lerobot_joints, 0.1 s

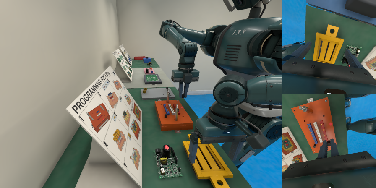R joints 104 2 -105 105 -79 73 9, 324 63 130, 0 -1 -100, -100 0 0, 12. L joints 100 86 -116 124 -99 77 -49, 329 369 72, 0 0 -100, 100 2 0, 110. Torso joints 377. Base. Camera 540 643 400, -2 -91 -41, -100 4 -2
{"right_j1.pos": 104.4, "right_j2.pos": 2.3, "right_j3.pos": -105.0, "right_j4.pos": 105.3, "right_j5.pos": -79.0, "right_j6.pos": 73.0, "right_j7.pos": 9.3, "right_grip.pos": 11, "left_j1.pos": 100.4, "left_j2.pos": 86.0, "left_j3.pos": -115.8, "left_j4.pos": 124.5, "left_j5.pos": -98.6, "left_j6.pos": 77.0, "left_j7.pos": -49.4, "left_grip.pos": 100, "t1.pos": 377.0, "forward.pos": 0.0, "left.pos": 0.0, "turn_left.pos": 0.0}

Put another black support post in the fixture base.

{"right_j1.pos": 100.2, "right_j2.pos": -4.3, "right_j3.pos": -107.5, "right_j4.pos": 98.2, "right_j5.pos": -81.9, "right_j6.pos": 70.8, "right_j7.pos": 9.5, "right_grip.pos": 0, "left_j1.pos": 100.4, "left_j2.pos": 86.0, "left_j3.pos": -115.8, "left_j4.pos": 124.5, "left_j5.pos": -98.5, "left_j6.pos": 77.0, "left_j7.pos": -49.4, "left_grip.pos": 100, "t1.pos": 377.0, "forward.pos": 0.0, "left.pos": 0.0, "turn_left.pos": 0.0}
